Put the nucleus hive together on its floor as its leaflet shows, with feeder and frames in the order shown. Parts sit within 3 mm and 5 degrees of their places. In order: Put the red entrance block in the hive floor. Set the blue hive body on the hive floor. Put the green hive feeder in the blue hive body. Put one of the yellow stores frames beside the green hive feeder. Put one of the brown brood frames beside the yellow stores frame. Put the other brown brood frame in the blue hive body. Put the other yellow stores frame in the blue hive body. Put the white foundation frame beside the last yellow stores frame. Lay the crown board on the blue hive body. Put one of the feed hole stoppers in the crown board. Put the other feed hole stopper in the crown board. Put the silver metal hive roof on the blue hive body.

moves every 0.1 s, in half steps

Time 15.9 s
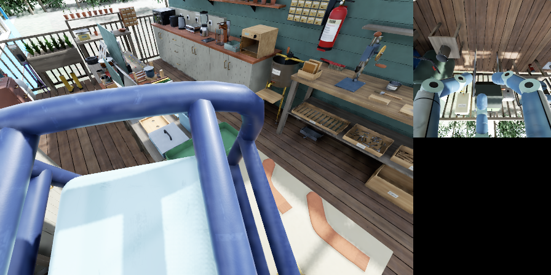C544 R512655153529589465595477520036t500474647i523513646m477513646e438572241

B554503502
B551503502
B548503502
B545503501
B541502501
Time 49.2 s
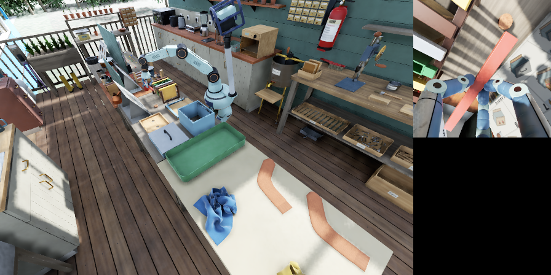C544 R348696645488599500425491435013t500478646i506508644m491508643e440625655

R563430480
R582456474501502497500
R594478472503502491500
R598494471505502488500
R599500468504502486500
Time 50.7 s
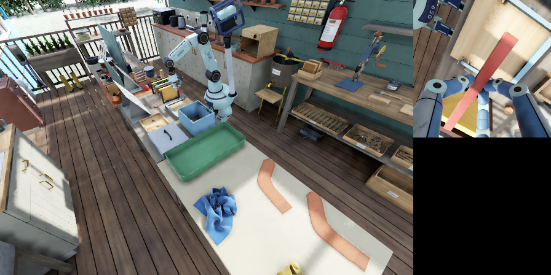C544 R421696621512599509422514439013t500478646i506508644m491508643e485599655

R569572478503502491500
R565576479504502492500
R565578479504502492500
R561576481502502493500
R555568482502502493500
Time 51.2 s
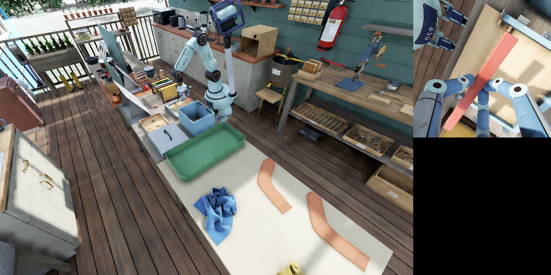C544 R441718615519597512422523442013t500478646i506508644m491508643e482601651

R544556486
R532540490501500496500
R517520495
R506506498
Ri498492497
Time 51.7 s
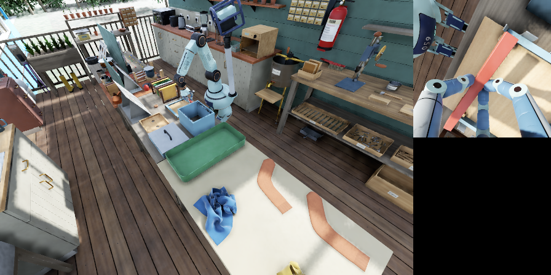C544 R447725613522597513423525442013t500478646i506508644m491508643e479603647

hold
R500502500
R502516499495498504500
R504526499492496507500
R502520499
hold
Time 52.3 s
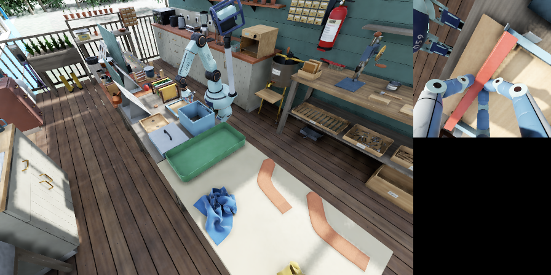C544 R447729613519598510423521440013t500478646i506507644m491508643e479603647

R500500500
hold
hold
hold
R502508499
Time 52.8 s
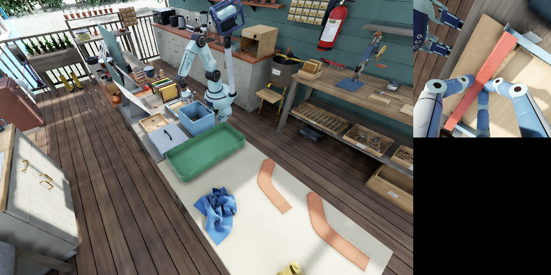C544 R447729613519598510423521440013t500478646i506507644m491508643e479603647

R502514499500498500500
R500512500
R498510501
R497506503
R497504505501500502500
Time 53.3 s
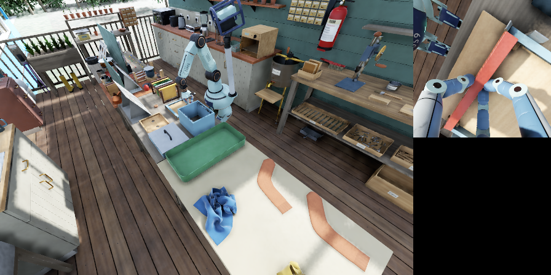C544 R447732613518598510424521439013t500478646i506507644m491508643e477604645

R499506503501500504500
R500508500503500503500
R500510500
R501510497503500501500
R497506497i498491497m501495499
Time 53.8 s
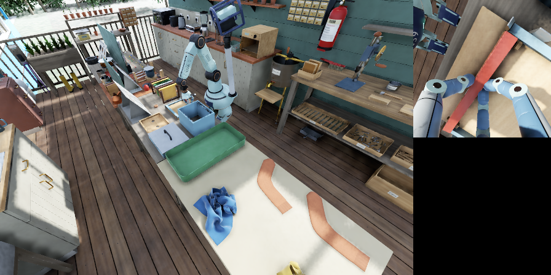C544 R447735613516598512423520439013t500478647i506507644m491508643e476604644

R494502496i496494497m503496498
R492500494
R494500496498500501500
R497500499494500508500
R503502503488500514500
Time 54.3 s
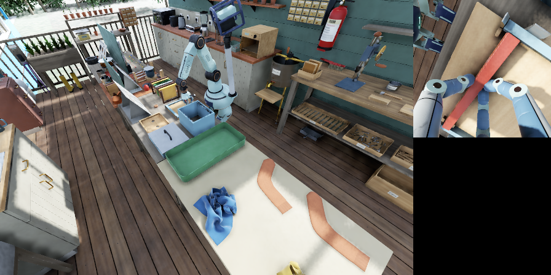C544 R446735612515598511423519439013t500478646i506508644m491508643e476604644

R506504504487500517500
R506506506488500516500
R506506504493500511500
R503506503496500506500
Ri498492498
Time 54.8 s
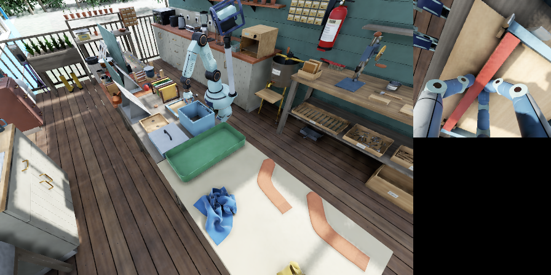C544 R447736612502600501421503438012t500479646i505508643m492508643e481602648

hold
hold
R503504501503500497500
R503502503504498494500
R503504503506498494500
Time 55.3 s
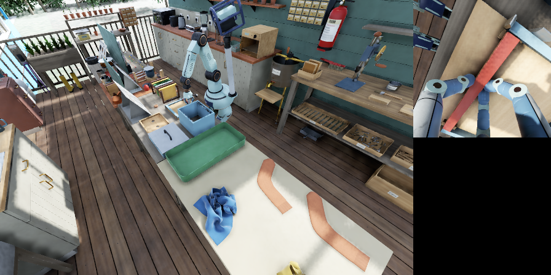C544 R447736613504600503422505438012t500479646i506508644m492508643e481602648

R503502501504500494500
R503504501506500494500
R500506500510500493500
R499506498512500490500t500508497i498490497m501494498
R499506498511500488500
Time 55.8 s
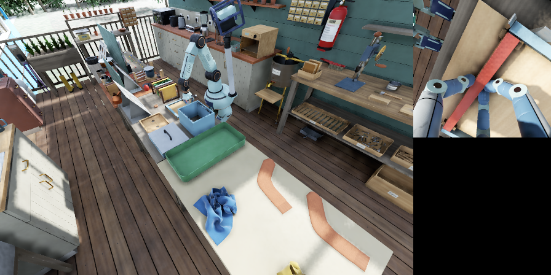C544 R447737613511599511422515439012t500479646i505508644m491508643e477604644

R497506499510500491500
R498506501506500492500
hold
R501506502t500510496i500492498m502497499
R503506501502500499500
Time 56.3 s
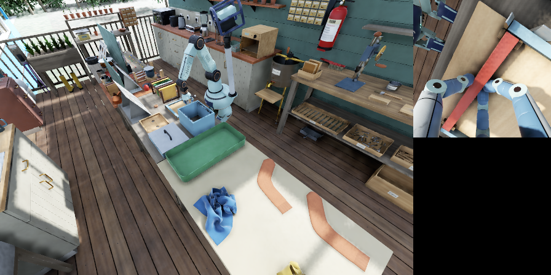C544 R447737612516598514423521439012t500478647i505507643m491507643e475606642

hold
R501506502
R500500500500500500500
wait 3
R500500500
hold
hold
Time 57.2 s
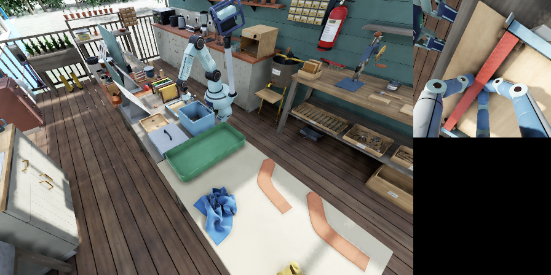C544 R447737612515598514423521439012t500478647i506507643m492507643e475606642

hold
Ri499493498m500496499
Rt500505498i500496499m500498499
Rt500499500i501500500m500501500
Rt500498500i502501500m498501500
Rt500496500i504502501m496502501
Rt500495500i512505502m491504502
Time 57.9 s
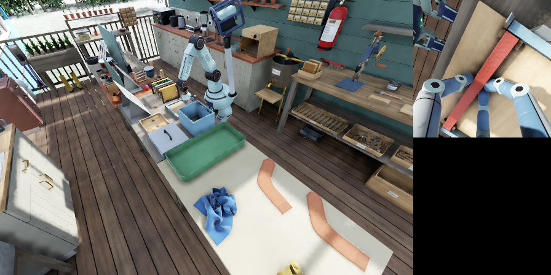C544 R447737612515598514423521439018t500474647i507509643m489509643e475606642

Ri516506503m489504503
Rt500501499i518506503m488505503
Ri517506503m488505503
Rt500502500i515505504m489505504
Rt500501500m490505503
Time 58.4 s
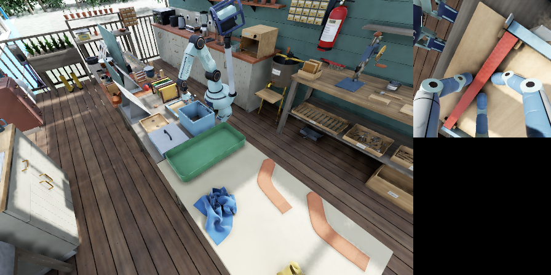C544 R447736612515598514423521439035t500474647i523512645m479511645e475605642

Ri510505503m491505503
Ri509505504m491505503
hold
R500496500m492505503
R503478501501500497500t500497500i510507503m491506503
R510452493496500501500t500485500i519512500m485510500
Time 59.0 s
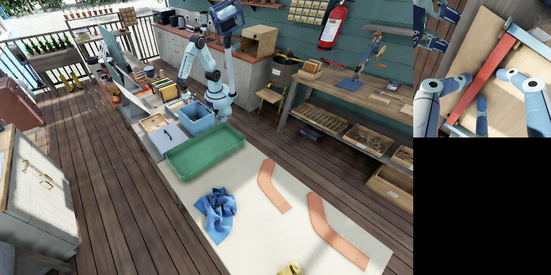C544 R447732612516598514423521439051t500472646i532518648m469517648e476605644

R521428481490500507500t500485500i508506499m492505499
R531418467481502514500i502502498m497502498
R540420456474502519500i496498499
R545420450471502520500
R546422447470502518500
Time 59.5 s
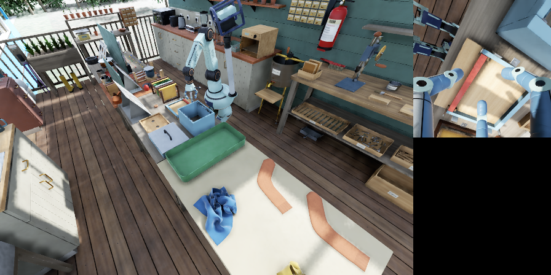C544 R456710601499600493421495439067t500459646i537521647m464521647e494596662

R547424445472502517500
R549428442473502519500
R551436437476502518500
R556448434483502514500
R562462424491502511500
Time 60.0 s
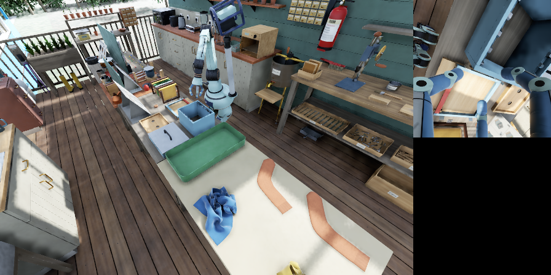C544 R470693583482595474423470444067t500459646i536521647m464521647e498596677

R564476419501502508500
R564488417506502506500
R559498422508502506500
R550500434508502504500
R540500447507500502500
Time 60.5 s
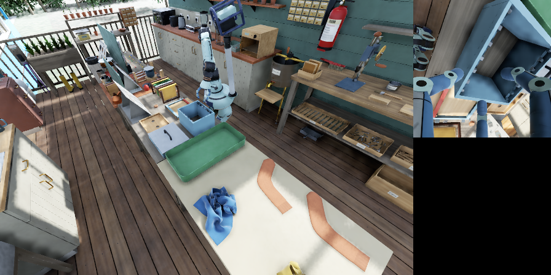C544 R485691562475595481424469443067t500459646i536521647m464521647e493597657

R524500469
R509500489500500500500
R502500499
hold
hold
R497514499503500497500
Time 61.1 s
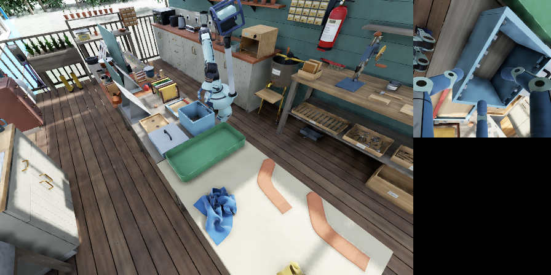C544 R487691560475595481424469443067t500459646i536521647m464521646e493598652

R492534494508500491500
R489554491510500486500
R488568489510500484500
R491572492507500489500
R494568496503500495500
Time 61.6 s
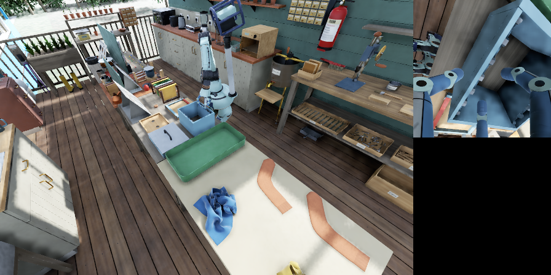C544 R485706558485598489421482441067t500459646i536521647m464521646e492601642

R500564500
R501564502500500500500
R500558500
R500552500
R500536500
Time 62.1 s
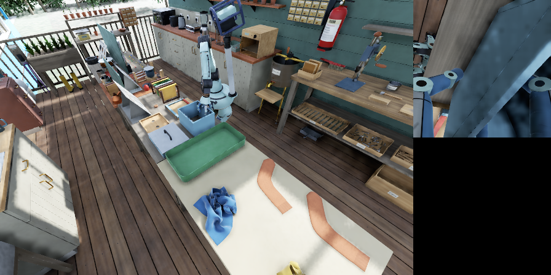C544 R485722558486598490421483441067t500459646i536521647m464521646e492605633

hold
R500502500
hold
Rt500501500i498499500m501500500
Rt500505500i495497500m504498500
hold
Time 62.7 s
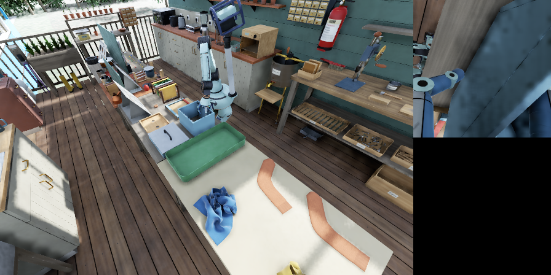C544 R485724558486598489421482441062t500461646i534519647m466520647e492605631

Rt500505500i495497500m504497500
Rt500505500i495497500m504497500
Rt500505500i495497500m504498500
Rt500505500i495497500m504498500
Rt500505500i495497500m504498500
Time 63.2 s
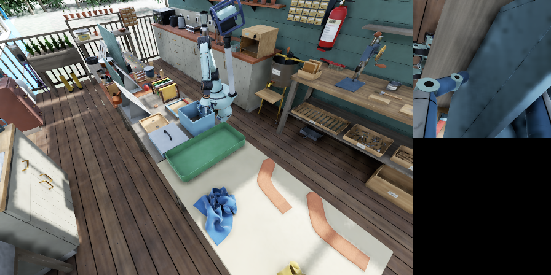C544 R485724558486598489421482441048t500468646i527515647m471517647e492605631

Rt500505500i495497500m504498500
Rt500505500i495497500m504498500
Rt500505500i495497500m504498500
Rt500505500i495497499m504498500
Rt500505500i495497499m504498500
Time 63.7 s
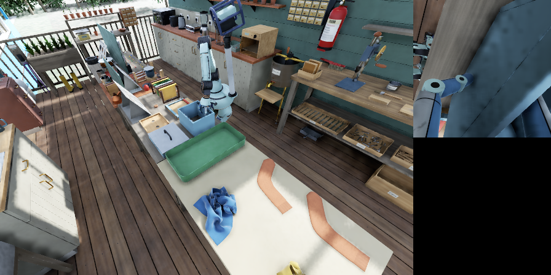C544 R485724558486598489421482441032t500476647i519511647m477513647e492605631

Rt500499500i495497500m504497500
Rm504497500
Ri496497500m504497500
Ri495497500m504498500
Ri495496499m504498500
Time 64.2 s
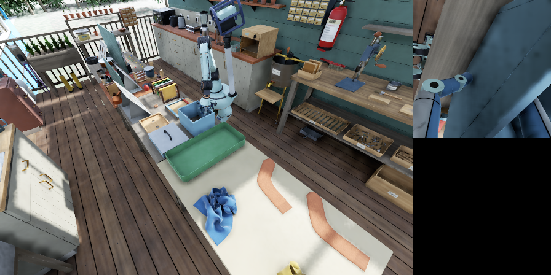C544 R484724558486598489421483441026t500474647i514509648m483510647e492605631

Ri494496499m505498500
Ri494496499m500499500
Ri494496499m499500500
Ri494495499
Ri494494499
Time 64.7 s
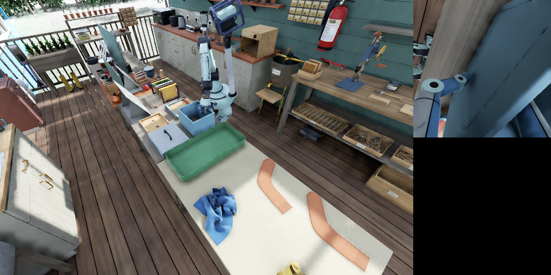C544 R484724558486598490421483441022t500474647i509508648m484509647e492605631

Rt500506498i493493495m507496497
Rt500516494i483487487m518489490
Rt500524488i475482477m527485481
Rt500526487i476481478m522485483
Ri475481477m522485482
hold
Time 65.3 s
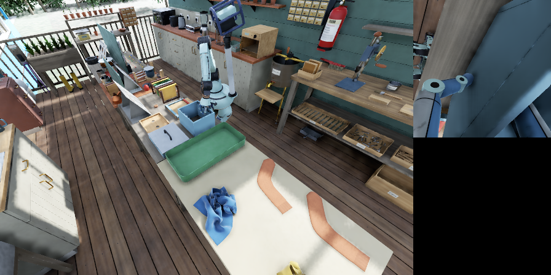C544 R485724558487599490421483441011t500476646i503507645m493507643e491605631

hold
hold
R501484502
R501460502499500503500
R497432503497500503500
R490410509i476482478
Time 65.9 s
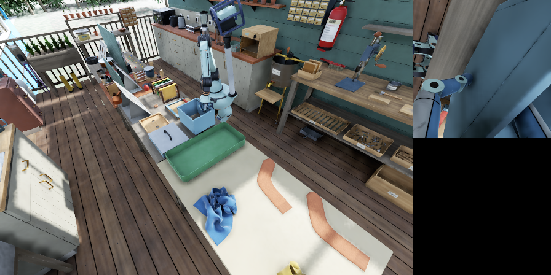C544 R484715559487599490421483441011t500475646i503506645m493507643e492603636

R476412531496500506500
R458438560
R443468579
R438488587
R436496590
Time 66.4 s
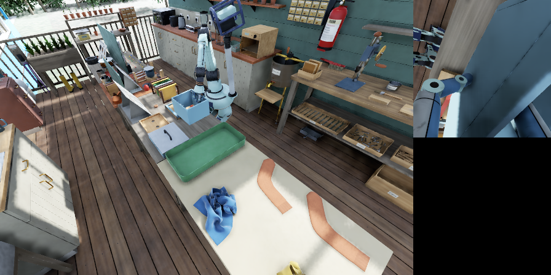C544 R471704577486598489421482441011t500475646i503506645m493507643e492597656

R438498587497500505500
R438498587
R436498590
R436498590
R436498588
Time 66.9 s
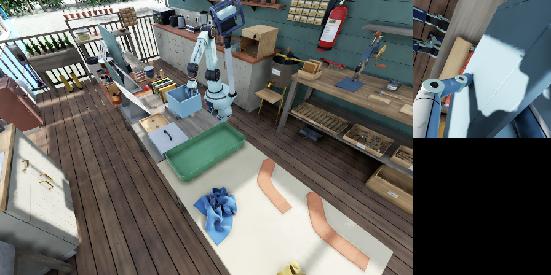C544 R455705601487598488421483441011t500475646i503506645m493506643e499595671

R439498585
R441500580498500507500
R455506563
R470516539
R485514518500500506500
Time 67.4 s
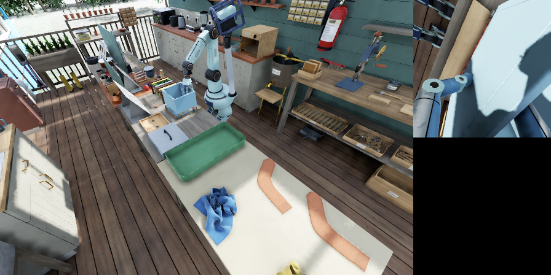C544 R444708617487598488421482441011t500475646i503506645m493506643e506595671

R496506506
R499496503
hold
R500494500496500506500
hold
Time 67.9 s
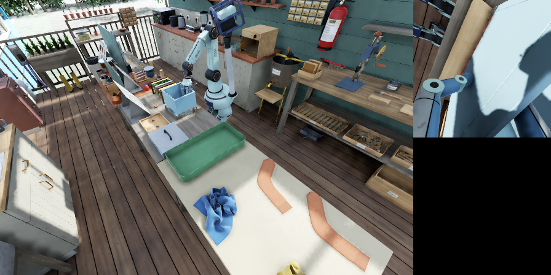C544 R443709618486598489422482441011t500475646i503506645m493506643e506595671

R500496500496502508500
R497502499494502508500
R497508497492504507500
R497512497
R499514498
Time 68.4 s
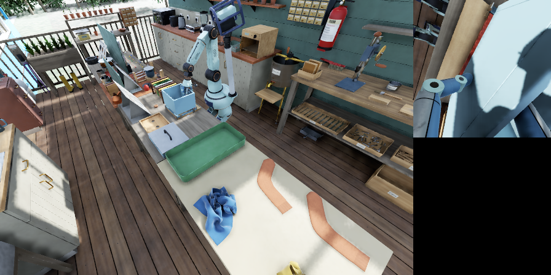C544 R442712617483598487421479443011t500475646i503506645m493506643e505595670

R500514500
R500514500
R501512502499500503500
R498512501
hold
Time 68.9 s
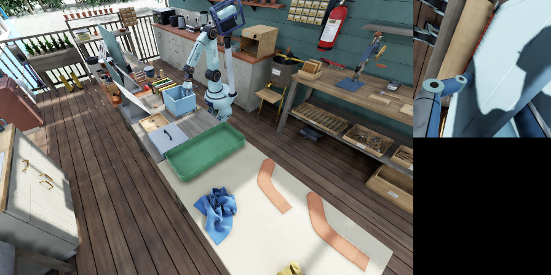C544 R443716617483598487421478443011t500475646i503505645m493506643e502595668

hold
R497496499499500503500
R500490500
R501488502499500503500
R501488502
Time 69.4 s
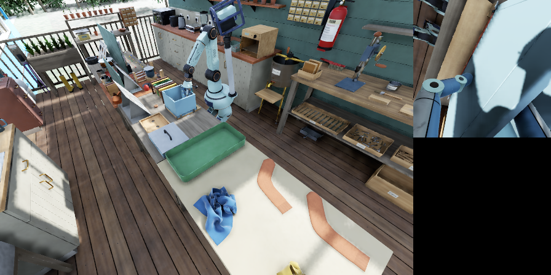C544 R443715618483598487421478442011t500475646i503506645m493506643e503595669

R500492500
R500498500
R500502500
R500504500
R500504500
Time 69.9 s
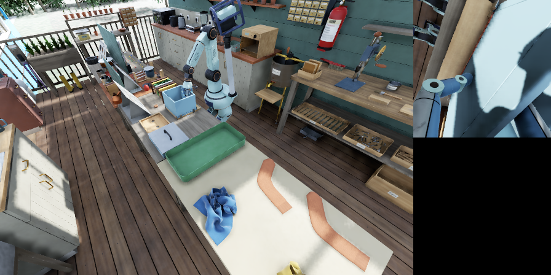C544 R442716617483598487421479442011t500475646i503506645m493506643e502595668

R500502500
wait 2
R500496500
hold
R500496500
hold
R500496500497500503500
hold
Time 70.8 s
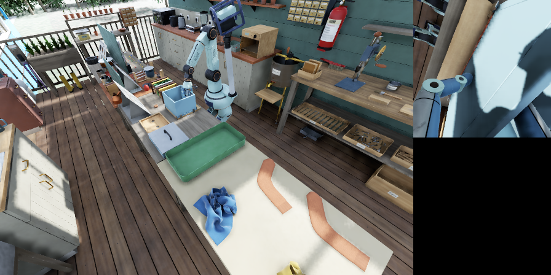C544 R443716617484598487421479442011t500475646i503506645m493506643e502595668

Ri477482478m520486483
hold
Ri478482478m519486483
hold
Ri479482478m518486483
hold
R500500500500500500500i480482478m517486483
Rt500519492i490488487m508491490
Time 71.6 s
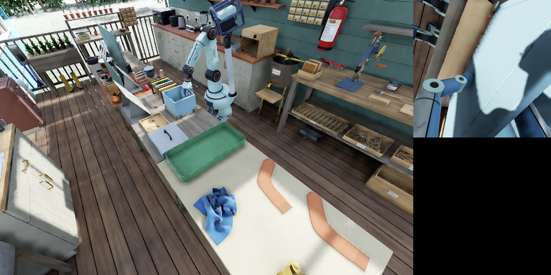C544 R442716617485598489421481442011t500475646i503506644m493506642e501595667

Rt500502498i513501499m488502500
Rt500489500i530510503m472511504
Rt500487500i534512504m469512505
Rt500488500i528513502m477511503
Rt500495501i511506500m492505501
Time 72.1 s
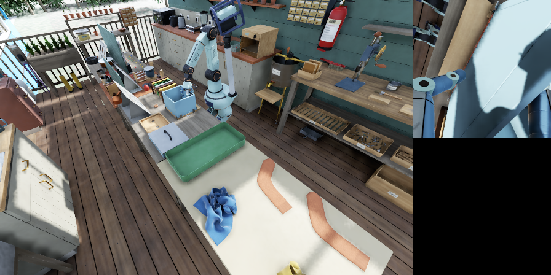C544 R442716617484598488421480442065t500462646i537519647m463519646e502595667

Ri501502499m500501500
Rt500501500i496500500m503500500
hold
Rm502500500
Ri498499500m502500500
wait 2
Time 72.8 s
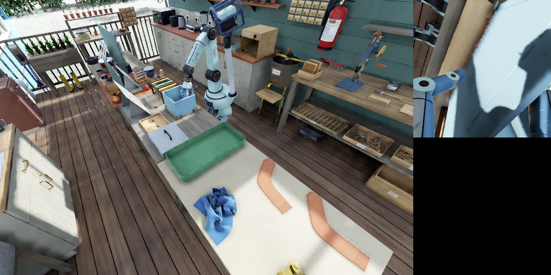C544 R442716617484598487421479442061t500462646i534519647m466519646e502595668

R500482500i499500500
R500458500i499500500m501499500
R501434502499500503500
R500416500
R496404501500502500500m501500500
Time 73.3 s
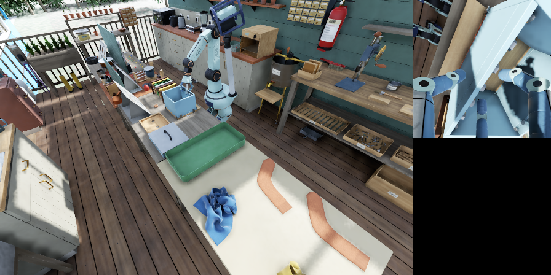C544 R442700617482598487421478443060t500462646i533519647m467519646e510595675

R488404502501506497500t500504500i496498500m504498500
R464426507499518496500m504498500
R442454510498530494500t500504500i496498500m504498500
R432474511498534494500t500504500i496498500m504498500
R431480514499536496500t500502500
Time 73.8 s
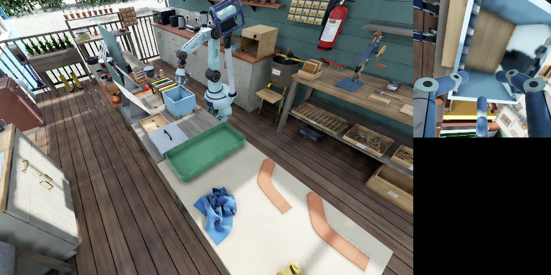C544 R430685620484598489410481462048t500468646i528516647m472516646e512595672

R432482516497536497500t500510498i487493496m512493496
R434484517497536497500t500504499i494497498m505497498
R435488521497534499500t500512496i486492494m514492494
R438490528497534499500t500496501i506503502m495503502
R442494535496536501500t500495502i507504503
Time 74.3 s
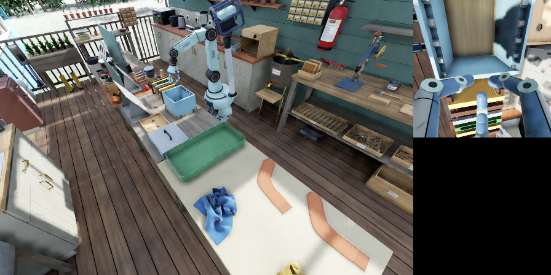C544 R412681627483598491402483495031t500475645i520511644m480511644e502595664

R444496541495536504500
R446500549495534504500
R449502556496536506500m499501501
R452504561494536508500
R456506565494534508500
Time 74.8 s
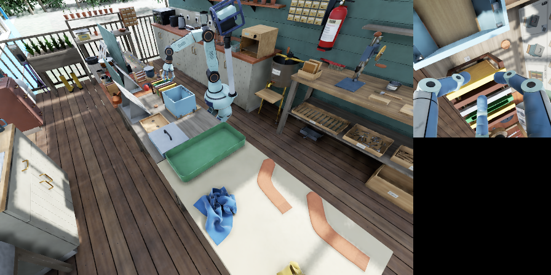C544 R398681642476597492406479528043t500471646i525515646m474515647e497596661

R456508565494534508500
R455508563494534508500
R456508565496534506500
R456508565496534506500
R454508565494534508500
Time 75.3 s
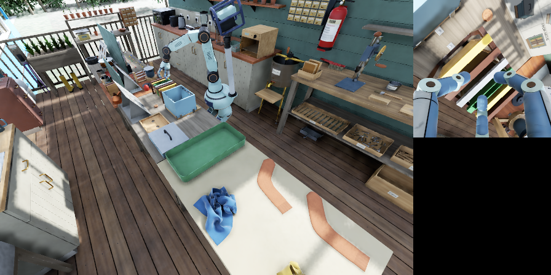C544 R386684660469595496422477558043t500471646i525515646m474515647e490597660

R456506565494534508500
R456506560496534508500
R459508557496532506500
R467506546496524506500
R477502535497518505500
